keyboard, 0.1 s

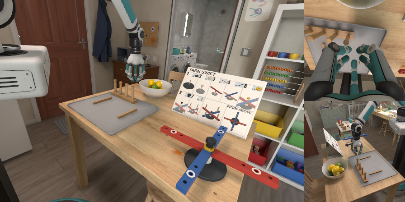R -84 245 879, 0 100 -1, 9 -1 -100, 31, tips 0 -26 146, 21 -7 146, 13 18 146, -13 18 146, -21 -7 146. Base. Camera 1175, 3 40 92, 100 -8 0

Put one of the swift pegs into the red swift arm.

> a3 f5 w6 q1 z2
